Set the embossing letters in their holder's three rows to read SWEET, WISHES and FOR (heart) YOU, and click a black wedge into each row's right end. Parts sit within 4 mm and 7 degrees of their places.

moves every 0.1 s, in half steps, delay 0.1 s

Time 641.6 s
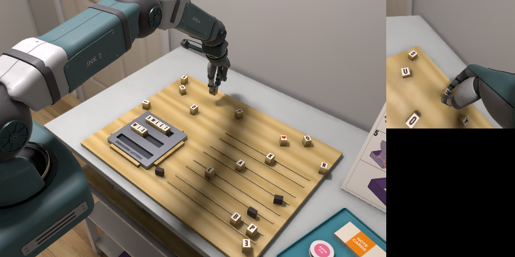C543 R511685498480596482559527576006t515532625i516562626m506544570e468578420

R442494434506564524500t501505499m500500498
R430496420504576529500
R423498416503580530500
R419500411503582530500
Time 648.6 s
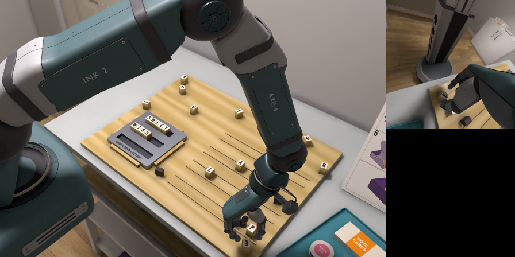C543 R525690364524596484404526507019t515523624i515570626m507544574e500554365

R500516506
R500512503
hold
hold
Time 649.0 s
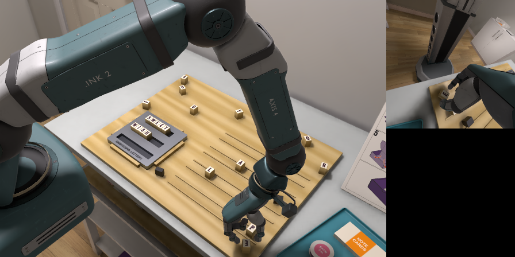C543 R524692365524596484404526507019t515523624i515570626m507544574e501557366

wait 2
R499506499t500502500i500496500
R499512499t501504499i501495499m500500498
R499518499t500502500i500497500m499500500
R499522499i500501500
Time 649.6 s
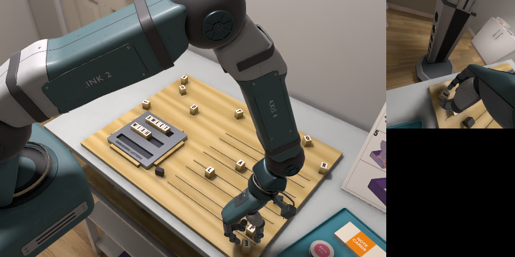C543 R524694365525596484404526507015t515526624i515566625m507544573e502558366

R499518499500498500500
R500510500m500500501
R500504500500500500500
R500502500
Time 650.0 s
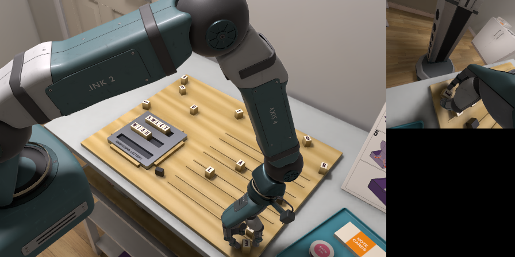C543 R524697365525596484404526506016t515525624i515568625m506544574e502561366

hold
hold
Rt500505500i500495500
hold
Ri500495500
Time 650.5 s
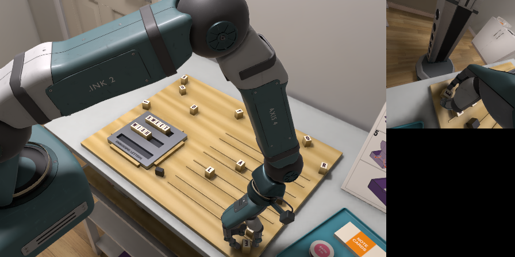C543 R524697365525596484404526506011t515529624i515565626m506544574e502561366

Rt500504500i500494500
Rt500504500i500495500
Rt500499500i500499500
Rt500503499i501496498m500500499
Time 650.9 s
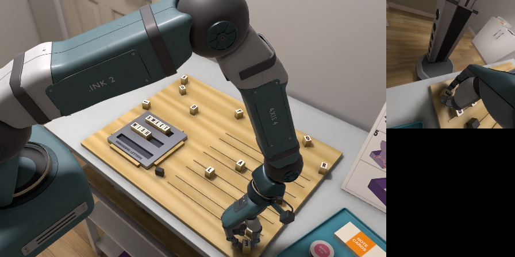C543 R524697365525596484404526506008t515530625i515562626m506544574e502561366

Rm500500497
R500498500t500506499i500495499
R500482500m500500497
R499466501m500500497
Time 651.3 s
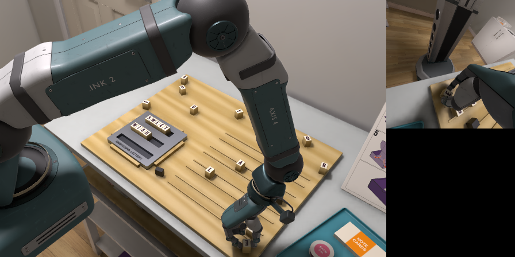C543 R524696365525596484404526506007t515531624i515561626m506544571e502559366

R496452504499504499500i501495499m500500497
R494446511494510497500
R486456523489522491500
R477476537484536488500
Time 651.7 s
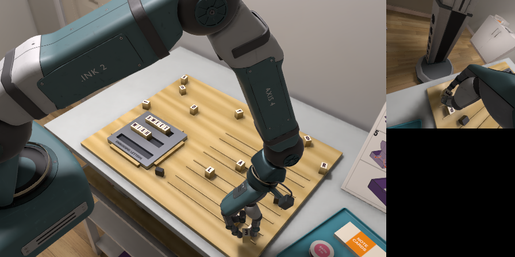C543 R523686367526594478405530513006t515531624i516561626m506544569e497550368

R466490558477556481500
R459498573473576473500
R453502579474586472500
R454502574479588474500
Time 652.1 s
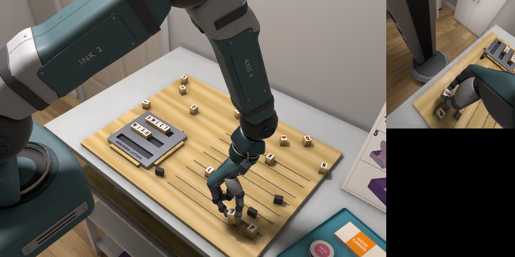C543 R514684381522582448429551549006t515531624i516561626m506544569e491547380

R459502570484590474500
R462500568488592473500
R465500565493594474500
R465500562495594477500
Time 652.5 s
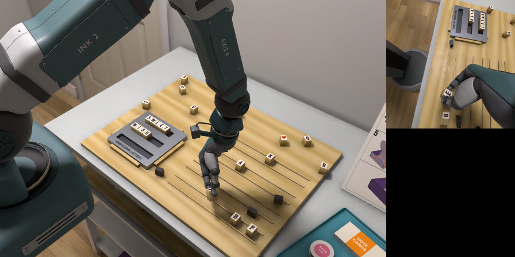C543 R503684397495574433485566574006t515531624i516561626m506544569e484546390

R465500562498594480500
R463498561502594482500
R462496559504594483500
R462496559508596485500
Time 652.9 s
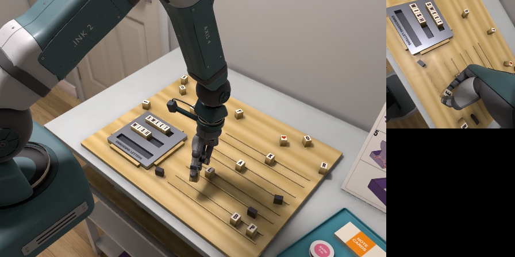C543 R494684411463577449544563564006t515531624i516561626m506544569e478543395

R459498559510596488500
R456498559513596491500
R455498560516594494500
R452498560519596497500
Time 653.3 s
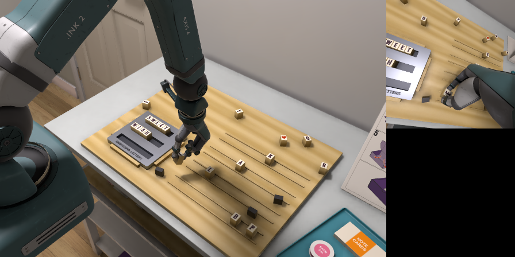C543 R484683425446584490580555523006t515531624i516561626m506544569e471540400

R451498562521594500500
R449500563522594504500t501504499
R448502564525592507500
R448506559526586511500
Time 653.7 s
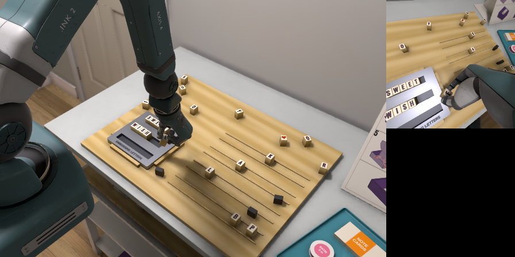C543 R474683441455580540578557475006t515531624i516561626m506544569e462540406

R460512545521566511500
R475520529512542508500
R488528514507520505500
R494530505
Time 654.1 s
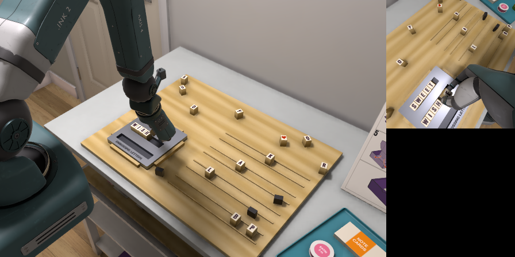C543 R468687448468572562563565457006t516531624i516561626m506544569e457545413

R499526501
R500522500500500500500
hold
hold
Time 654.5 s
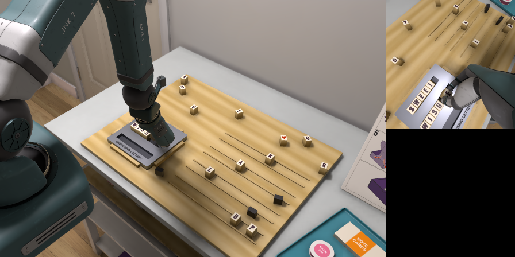C543 R468692449468572562562565457006t516531624i516561626m506544569e458549415

hold
R500500500
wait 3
R497502503500502500500
R491506505501502501500
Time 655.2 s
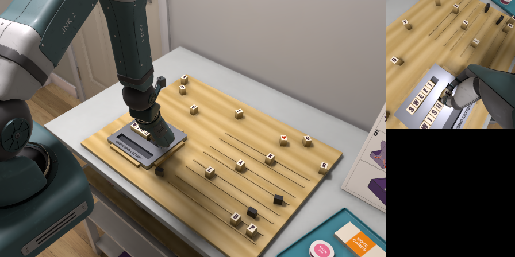C543 R468692449468571562562565457006t516531624i516561626m506544569e458549415

R490510504
R492510500499500501500
R499510501490500507500
R503510506481502509500
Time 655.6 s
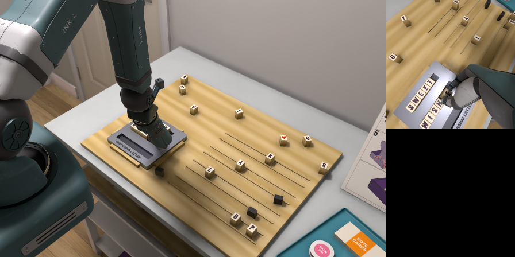C543 R466694449467572561560565454006t516531624i516561626m506544569e457551416

R505510506481500509500
R504508504487500506500
R503504500493500504500
hold
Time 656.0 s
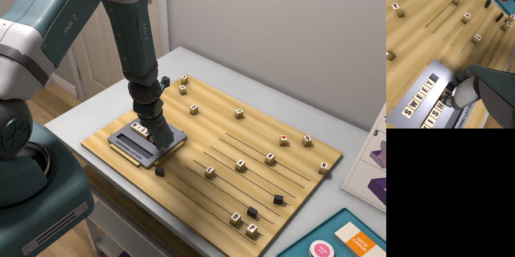C543 R467696450464577553557563448006t516531624i516561626m506544569e458552417

hold
hold
R497498503t500502499i500498499
R496496504500498500500t501500500i500499500
R496494504t500498500i500502500
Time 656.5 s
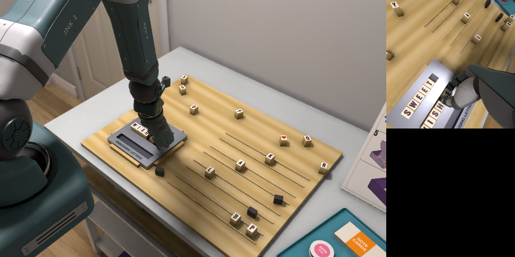C543 R466696450463577553557563448007t516531624i516562626m506544569e457552417

R496494504t500495500i500504500
R494494505500498500500t500490500i500509499m500500501
R494494505t499489500i499509499m500500502
R497490503t499488501i500505500
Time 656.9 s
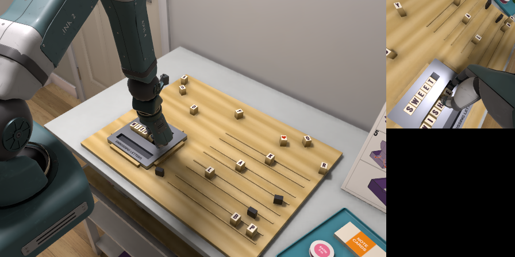C543 R465694451463577552558563448011t516529623i516568626m506544569e456551417

R500484500t499488501m500500502
R500476500t499489501i500499500m500500502
R500470503t499492501m500500502
R501474507501496499500t500501501m500500502
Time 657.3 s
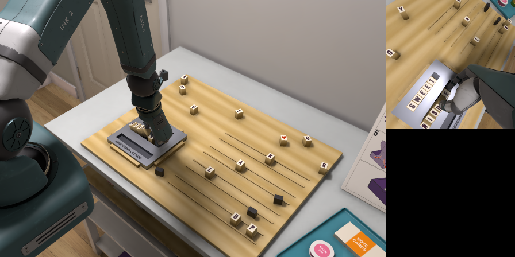C543 R465690451463577552558563448025t515518624i516571626m506544571e455546415

R505482517503488497500t500506500m500500502
R516490550506468492500i500499500m500500502
R527494586511446485500t500505499
R535498615515428478500
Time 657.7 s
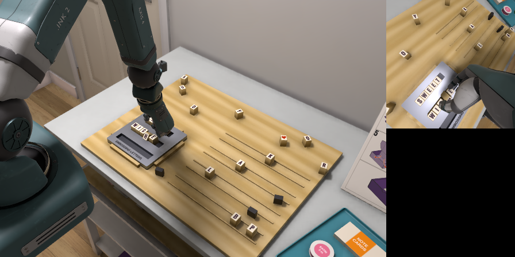C543 R468686459457577548568562462020t515522625i515570625m506544574e455547415

R537498632517420471500
R536498638516416467500
R536500638514416462500
R536500638513416458500
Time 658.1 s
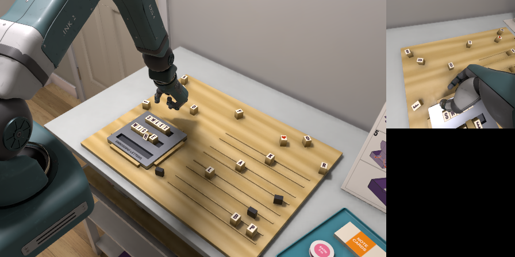C543 R475686486452583528588546516018t515524624i515570625m506544574e456558421

R535500639512418454500
R532498636511420452500
R528500631511424450500
R524506606509440457500
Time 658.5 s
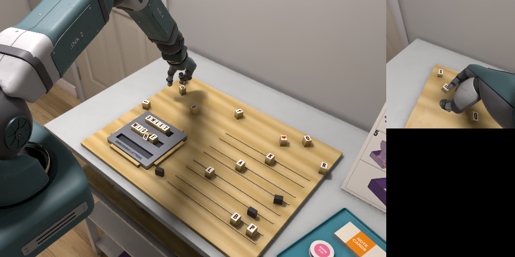C543 R483687515471595509571515569018t515524624i515570625m506544574e455578426

R518512573507460469500
R508512539505478482500
R502512514
R500514503
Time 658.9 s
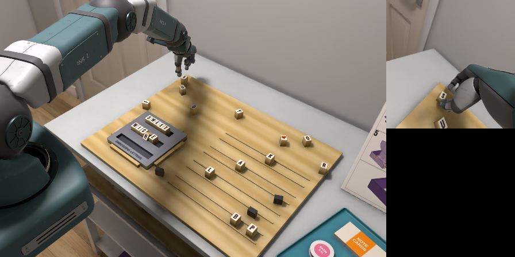C543 R487689528488599507552501586018t515524624i515570625m506544574e454592428

R500516500
hold
R500502500
hold
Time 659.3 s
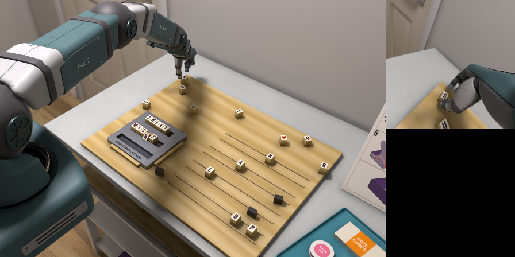C543 R487691528488599507552500585018t515524624i515570625m506544574e454594427

hold
hold
R504506502
R506512503
R504520502
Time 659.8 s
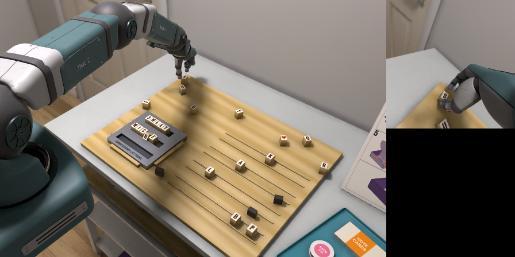C543 R487692529488599507552500585018t515524624i515570625m506544574e454596427

R501520501
R499518499
R500510500
R500506500
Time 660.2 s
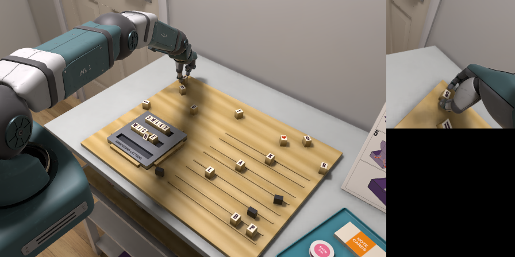C543 R487696529488599507552500585018t515524624i515570625m506544574e454601427

hold
hold
hold
Rt500503500i500495500
hold
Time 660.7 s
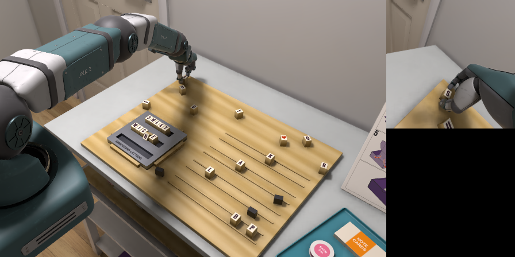C543 R487697529488599507552500585017t515524624i515569625m506544574e454601427

Ri500495500
Rt500503500i500495500
Rt500503500i500495500
Rt500503500i500495500
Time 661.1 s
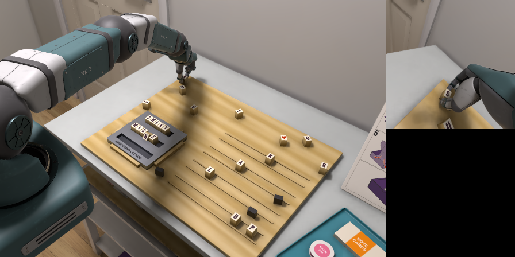C543 R487697529488599507552500585011t515527624i516563626m506544574e454601427

Rt500499500i500498500
Rt500501500i500497499m500500499
R501500499503504503500m500500498
R503502497505512509500t500504499i500497499m500500497
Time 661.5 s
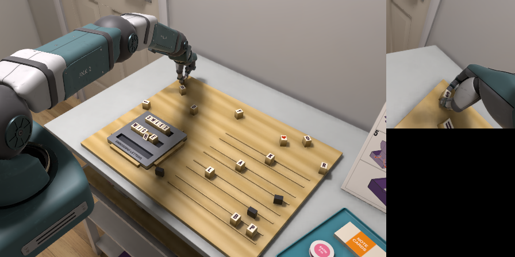C543 R487696529488599508553500585011t515527624i515561625m506544573e454601427

R503504497509522513500
R503504497515530519500m500500498
R503504494517532522500t500503500
R502504493518530519500
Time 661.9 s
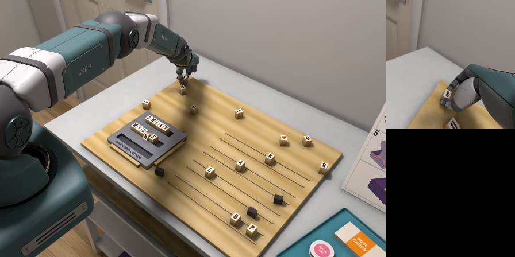C543 R487697529478595521569500572010t515527624i515561625m506544571e455598427

R503504494516524515500
R502504496512516510500
R501504499507510507500
R501504499503504503500
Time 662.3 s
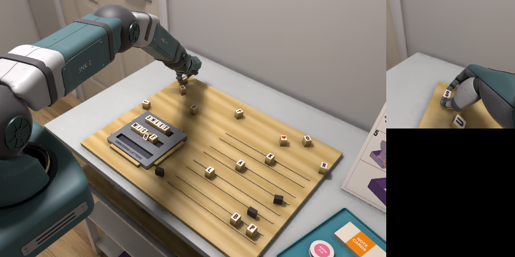C543 R487697528473590533578500562010t515527625i515561625m506544571e456596427

R501494499
R500476500
R500458500499498499500
R497446494496494496500
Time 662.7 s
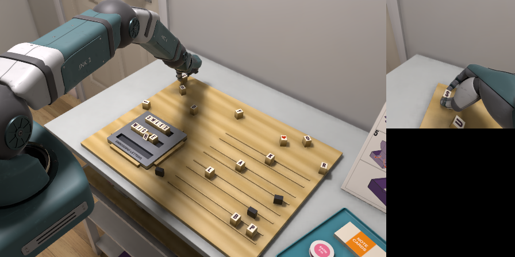C543 R488692528473590533578500563010t515527625i515561625m506544571e456590427

R496448484488484490500
R493462474477472483500
R488480460466456474500
R483490445456440470500
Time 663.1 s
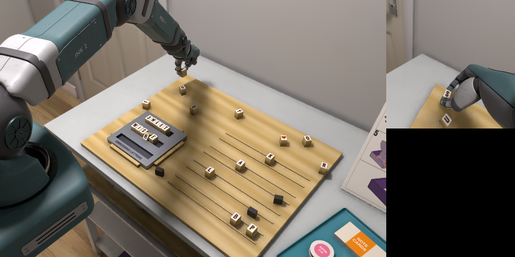C543 R486685522481597514564502577010t515527625i515561625m506544571e455578426

R479494438452428468500
R477498434452422471500
R477500434453418475500
R478502431454416480500
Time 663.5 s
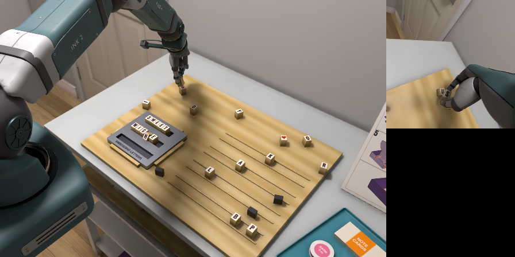C543 R483684506506597475516523596010t515527625i515561625m506544571e454572426

R478500431457416485500
R476500430458414490500
R478502428461412495500
R481502426463410498500
